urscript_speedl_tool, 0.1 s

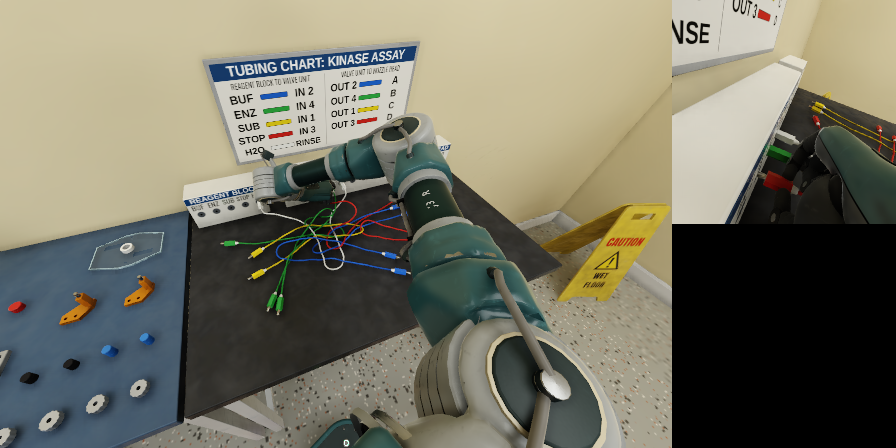R -44 496 590, 12 90 42, 92 -26 31, 1, tips 18 36 106, 18 58 107, 7 45 62, -11 44 56, -22 42 51. Base. Head -41 46. Camera 533, 0 72 69, 100 0 0

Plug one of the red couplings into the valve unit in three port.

speedl(in_tool([0.000, 0.000, 0.000, 0.00, 0.00, 0.00]), a=5)
rq_move(255)
set_thumb([0.000, 0.022, -0.020])
set_index([0.010, -0.020, -0.020])
set_middle([0.000, 0.000, 0.000])
set_ring([0.000, 0.000, 0.000])
set_little([0.000, 0.000, 0.000])
set_base([0.000, 0.000, 0.00])
set_head([0.00, 0.00])
